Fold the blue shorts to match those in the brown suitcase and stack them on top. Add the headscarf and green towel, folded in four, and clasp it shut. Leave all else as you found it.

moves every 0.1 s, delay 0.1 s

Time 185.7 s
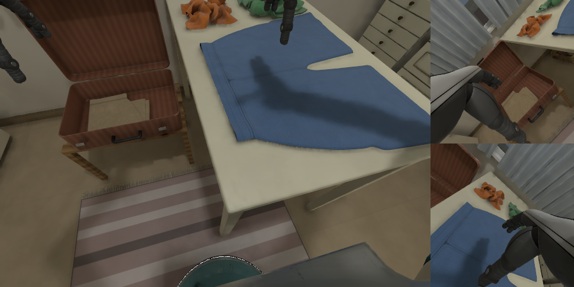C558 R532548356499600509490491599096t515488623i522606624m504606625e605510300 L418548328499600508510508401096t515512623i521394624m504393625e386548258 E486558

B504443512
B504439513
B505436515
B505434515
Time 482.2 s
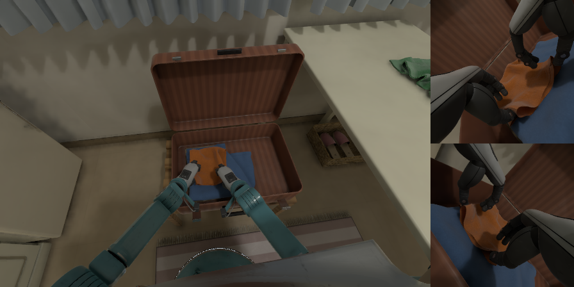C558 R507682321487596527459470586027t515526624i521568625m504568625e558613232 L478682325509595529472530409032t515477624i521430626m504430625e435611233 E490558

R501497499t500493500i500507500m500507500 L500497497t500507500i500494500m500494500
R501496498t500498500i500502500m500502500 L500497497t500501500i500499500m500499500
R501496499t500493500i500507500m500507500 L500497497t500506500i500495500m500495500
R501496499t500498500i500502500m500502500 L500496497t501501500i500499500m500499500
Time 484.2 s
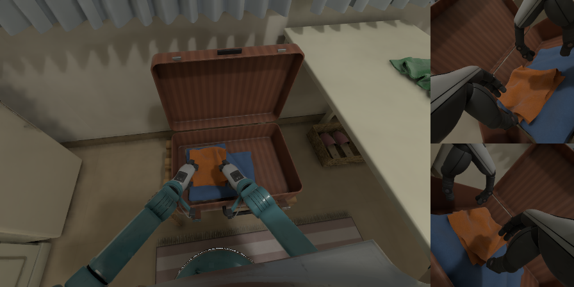C558 R511670318487595527459470586051t515514624i521580625m504580625e567612228 L476669318509595529472530409051t515487624i522420626m504420626e426611225 E490558

R510478499501500501500 L494477494501500500500
R511477500 L494477494e484495495
R511477499501500500500 L495477494501500499500e484495495
R511477499502500500500 L495477494502500499500
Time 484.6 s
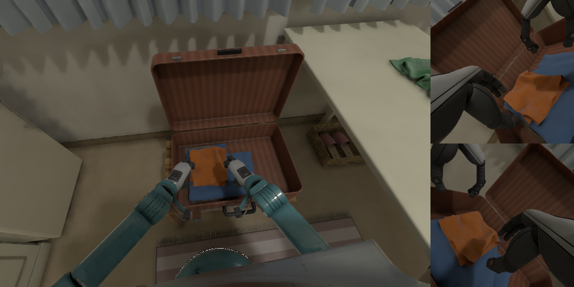C558 R516659317486595528459468585051t515514624i521580625m504580625e576610225 L474658315510595531472532409051t515487624i522420626m504420626e418609222 E490558

R511477499 L494478493
R511477499501500501500 L494477494501500500500
R511477499 L494477495
R510479500501500501500 L495479495501500500500
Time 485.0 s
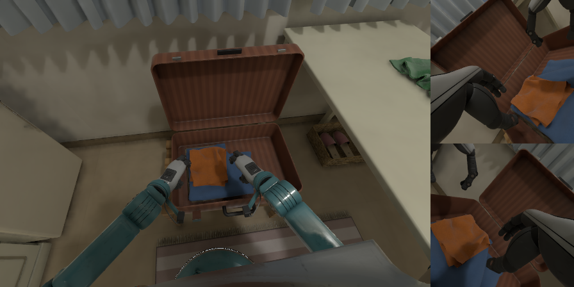C558 R521648317485594530459467585051t515514624i521580625m504580625e582608224 L471648312510594532472534410051t515487624i522420626m504420626e413607219 E490558

R506487500 L497487496
hold
hold
hold
R500497500 L500497500
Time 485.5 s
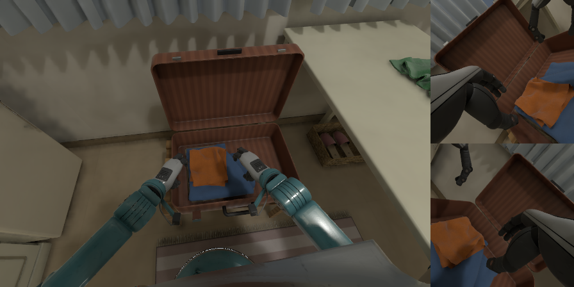C558 R522645317485594531459466585051t515514624i521580625m504580625e584607224 L470645311510594533472534410051t515487624i522420626m504420626e411607218 E490558

R500490500e496493497 L500490501e507494494
R500482501501500500500e494485496 L500482501501500500500e513487489
R500475500e495480497 L500475500e514482489
R500473500e497480498 L500473500e512481491
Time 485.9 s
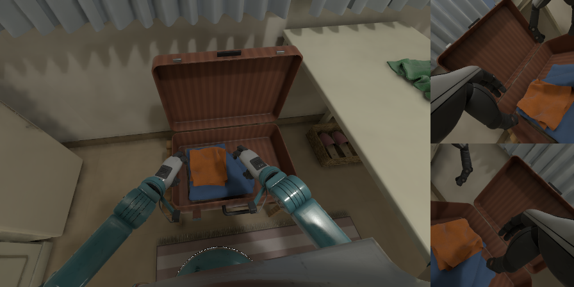C558 R522644320485594532459465584051t515514624i521580625m504580625e582607225 L470644314510594534472535411051t515487624i522420626m504420626e415607218 E490558

R500474500e497480498 L500474500e510481493
R500478500e498481499 L500478499e509481494
R500482499e498481499 L500481500e508481495
R500483500e497481499 L500483500e509481495
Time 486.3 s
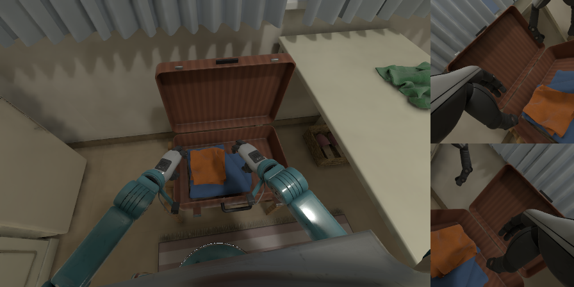C558 R521643324485594532459465584051t515514624i521580625m504580625e580609229 L469643318510594534472535411051t515487624i522420626m504420626e417609220 E490558

R500487500e497481498 L500488500e510481494
R500495500499500499500 L500495500499500500500e509490495
L500500500
R500501500
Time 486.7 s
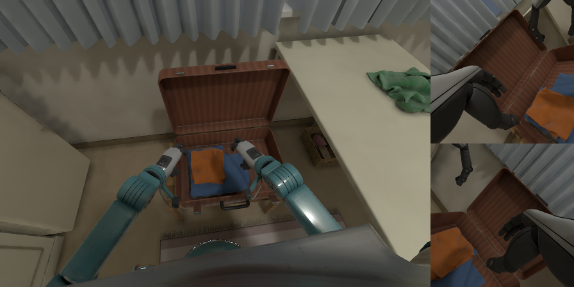C558 R520646327485594531459466584051t515514624i521580625m504580625e579610232 L469646322510594533472535410051t515487624i522420626m504420626e421611222 E490558

hold
hold
R502484504 L496486502t500499500
R504468508 L492473505i500501500m500501500
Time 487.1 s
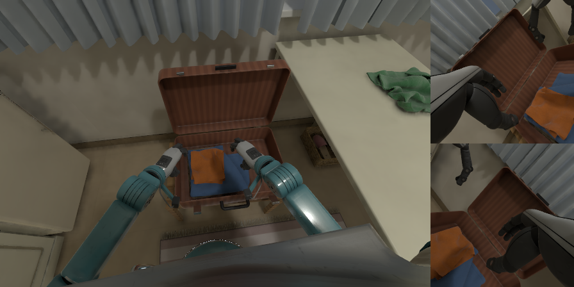C558 R520646327485594531459466585051t515514624i521580625m504580625e579610232 L469646321510594533472534410051t515487624i522420626m504420626e421611221 E490558

R505461510 L490467506
R505461510i500499500 L490468506
R504461510 L490467506t500499500
R504462509t500501500 L490468506i500501500
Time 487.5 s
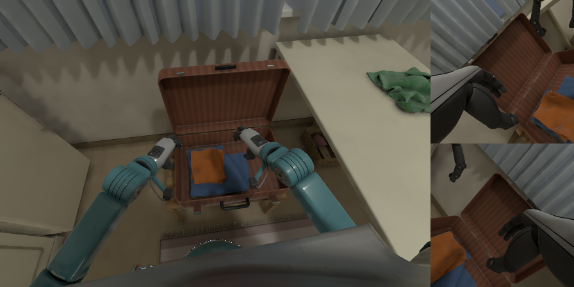C558 R522631331485594531459466585051t515514624i521580625m504580625e581610238 L465633324510594533472534410050t515486624i521421626m504421626e416609225 E490558

R505462510m500499500 L490468506t500495499i500504499m500502499
R506463511 L488468505t500498500i500501500m500501500
R507468517501501501500 L481471503502498499500
R508472522502502501500 L474474501503495499500i499500500
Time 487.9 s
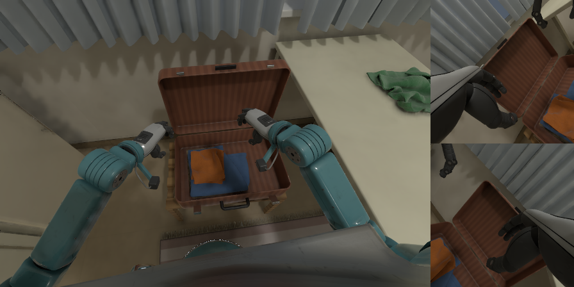C558 R525613336485594531459466585050t515514624i521579625m504579625e582609252 L459618326510594533472535410045t515483624i521423625m504422625e410606231 E490558

R509474525502503501500 L470475501503494499500i499500500m500501500
R509474525 L469476501503494500500
R510474525501502500500 L469476501503494500500
R510474525502503500500 L469475500503494500500i501501500
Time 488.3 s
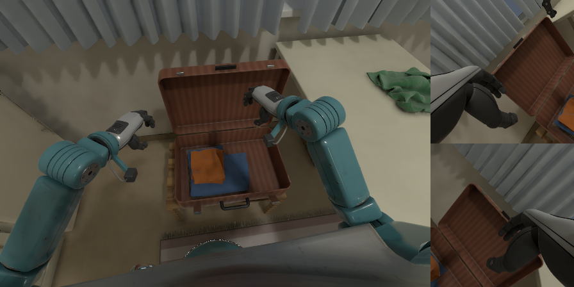C558 R528603345485593533462464585050t515514624i521579625m504579625e582607261 L448608327508592538479539410046t515484624i521423625m504423625e405604230 E490558

R510474526502503501500 L470475500503494499500
R509474525501502501500 L470476501503494499500t500499500
R510475525501502501500 L469476501503494500500m500501500
R510475525502503501500 L469476500503494500500i500501500
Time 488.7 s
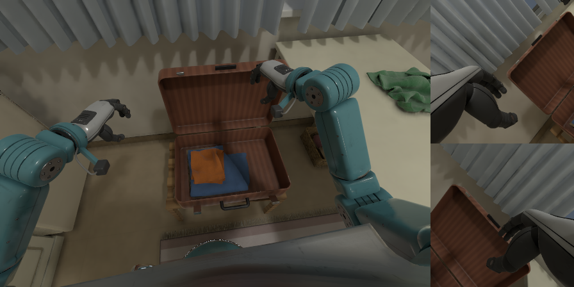C558 R533591357485592535466462586050t515514624i521579625m504579625e581601277 L433596327505590543489543411045t515483624i522424626m504423625e397599229 E490558

R509474525502503500500 L470475500503494499500
R508475523502502500500 L472477501503495499500
R506485515 L482486501502497500500
L494495500
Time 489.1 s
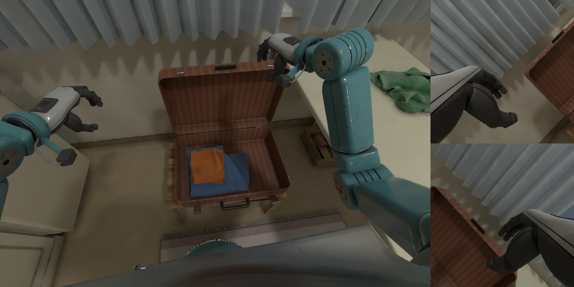C558 R537580367486591538469459586050t515514624i521579625m504579625e580596286 L421587327503588547496547412044t515483624i521424626m504424625e392595228 E490558

hold
hold
B500499499
B502495492
